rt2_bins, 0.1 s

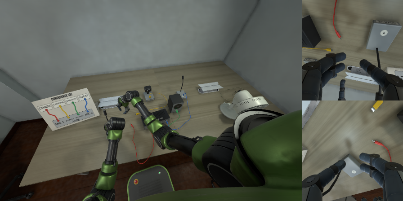R 634 77 928, -3 24 -97, -63 -76 -17, 27, tips 0 -22 146, 12 22 147, -12 21 146. L 506 131 934, 44 -14 -89, 7 99 -12, 27, tips 0 23 146, 12 -21 146, -12 -22 146. Base. Camera 107 -21 1662, 60 -18 -78, -28 -96 0

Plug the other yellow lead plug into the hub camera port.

0 128 125 126 122 121 139 201 128 128 128 128 128 128 128 128 128 128 128 128 128 128 128 200 128 128 128 128 128 128 128 128 128 128 128 128
